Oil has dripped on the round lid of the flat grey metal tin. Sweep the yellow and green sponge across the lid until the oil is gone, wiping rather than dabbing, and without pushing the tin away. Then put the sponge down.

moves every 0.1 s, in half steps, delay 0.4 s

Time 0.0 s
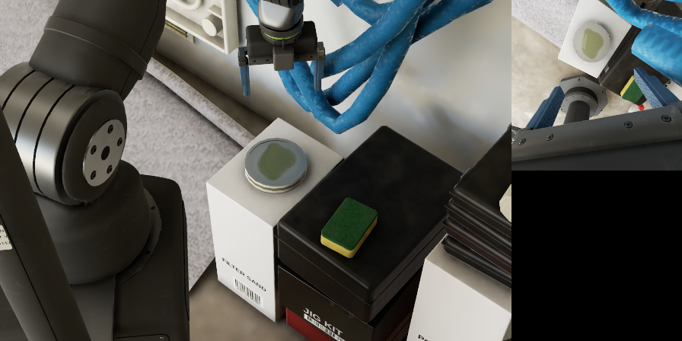C550 R503759512500600500600500507110

hold
R505502487500504500500
R512504468500510500500
R524510444500518500500
R535514424500526500500
R545520416500530500500
R556522415500530500500
R561530418500532500500
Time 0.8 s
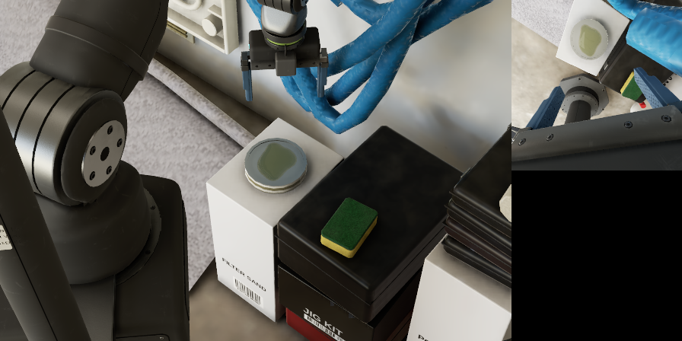C550 R506760506500600500600500500110

R564536423500532500500
R562548431500534500500
R555562441498534500500
R546576454498534500500
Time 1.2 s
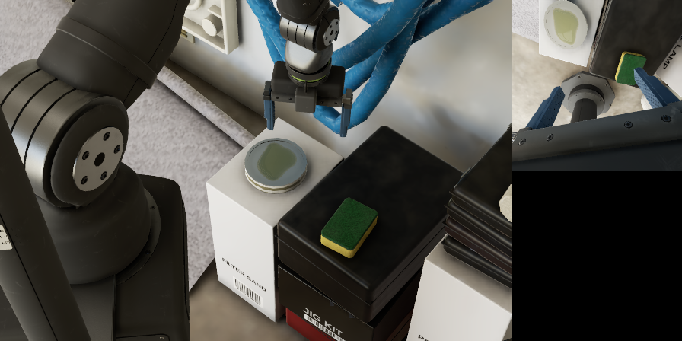C550 R516765488500600500598500479110

R533582467500530500500
R520572478500524498500
R512554486500516498500
R506530493500510498500
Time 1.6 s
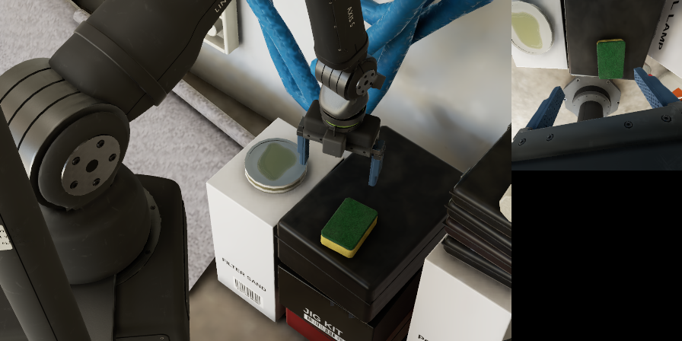C550 R528777476500600500590500456110

R503514497
hold
hold
R500502500500500500476
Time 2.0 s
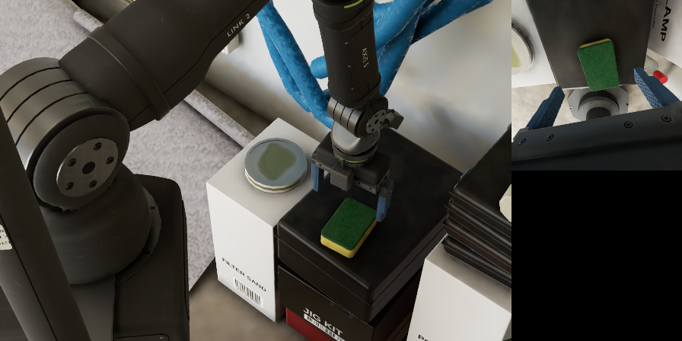C550 R531789472500600500583500444110

R500518500
R502538499
R503554497
R503558497
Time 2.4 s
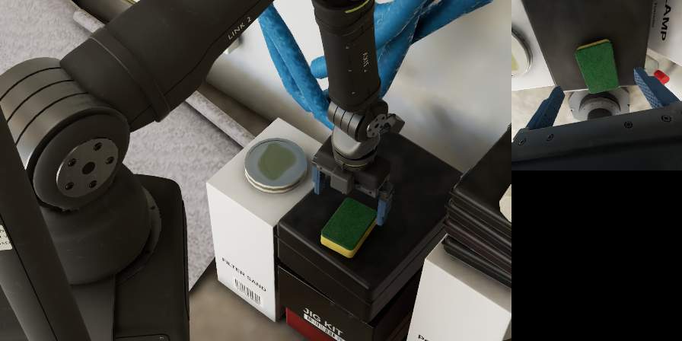C550 R531790472500600500582500443110

R501552496500498500500
R501540496
R502522499500500500500
hold
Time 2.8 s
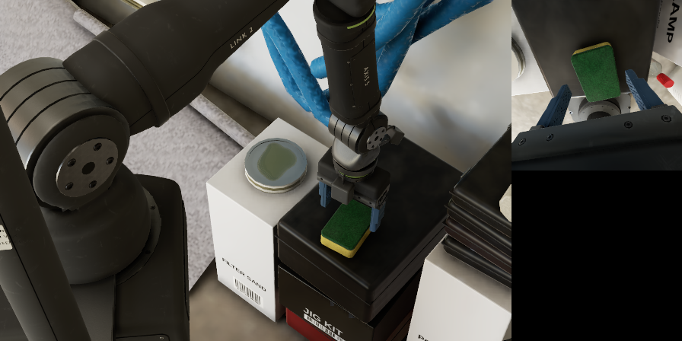C550 R532798472500600500582500443086

hold
R500500500
R500500500500500500460
R500500500500500500460
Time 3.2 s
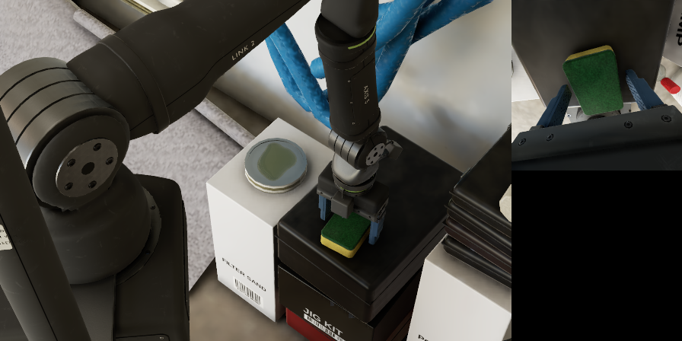C550 R532805471500600500583500444086

R500500500500500500460
hold
R500500500500500500464
hold
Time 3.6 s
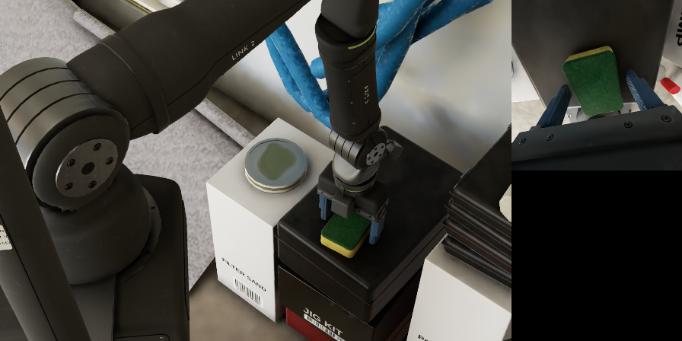C550 R532805471500600500583500444086

hold
hold
R500498500
R498476501
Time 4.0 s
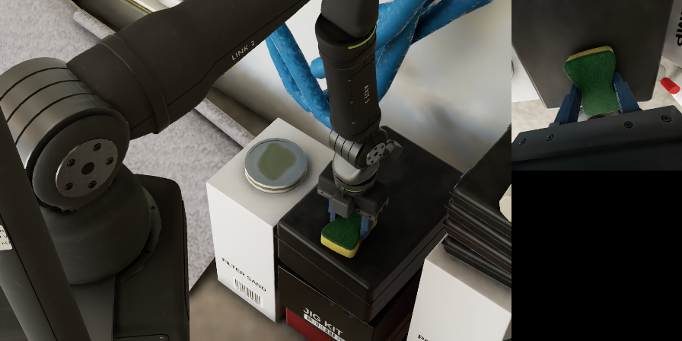C550 R532805471500600500583500444048

R494456509500502500500
R475450537500510500500
R453460565500518500500
R438478584500522500500
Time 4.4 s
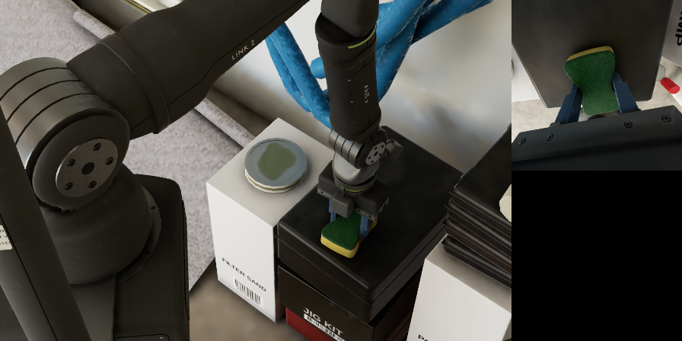C550 R532803471500600500583500444047

R434492593500524500500
R431500596500524500500
R434504593500524502500
R437514590500524502500
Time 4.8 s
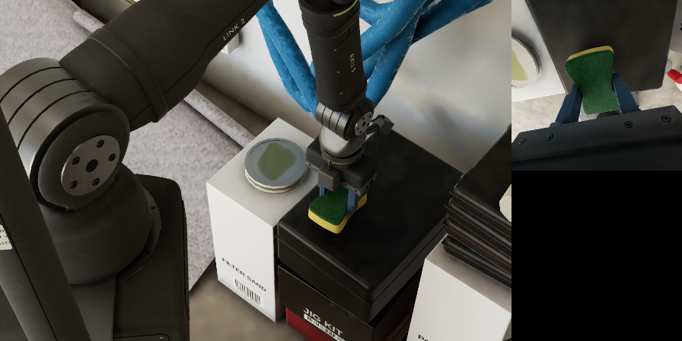C550 R525795480500600500578500437047

R444526579500522500500
R463536551502514500500
R484538523502506500500
R497526505
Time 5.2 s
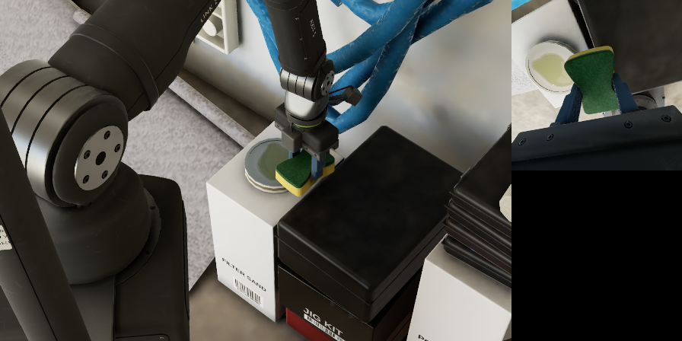C550 R510796502500600499564499423047

hold
hold
R500500498
hold
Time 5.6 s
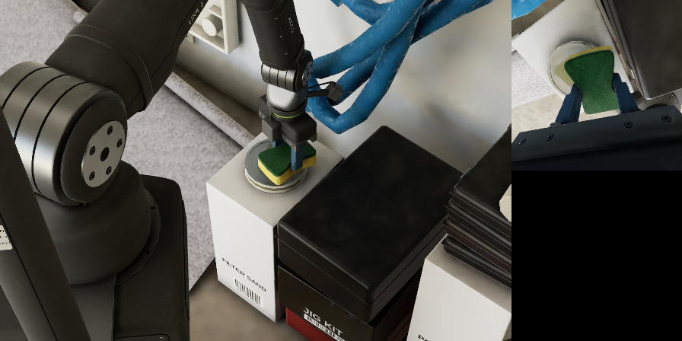C550 R505803509500600500558500419047

hold
R500514500
R498528500
R498532500
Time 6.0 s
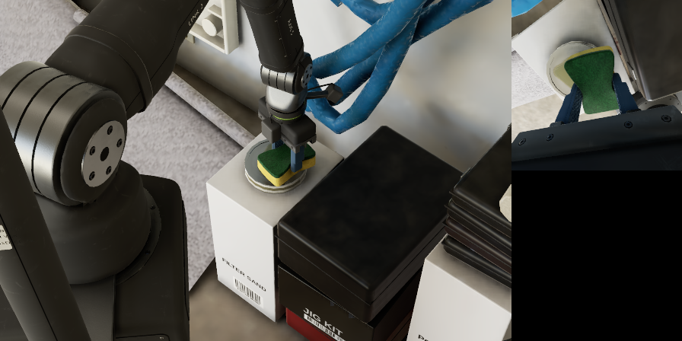C550 R505803509500600500559500419047

R500526502
R500516510
R495508521
R485502537
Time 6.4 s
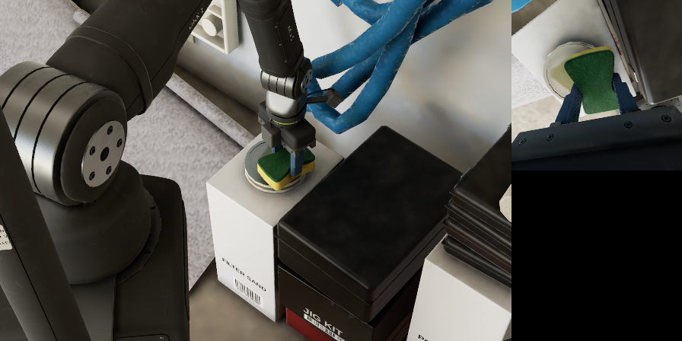C550 R505806509500600500559500419047

R477502546
R467502550
R462502544
R465502533
